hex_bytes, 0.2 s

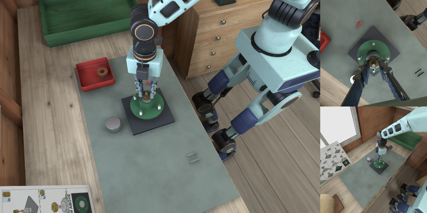R -31 603 431, 0 100 0, 99 0 -16, 26. Base. Camera 748, 2 85 52, 100 -3 0

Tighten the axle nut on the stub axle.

7FE8048028037FBCD5DE4800800800
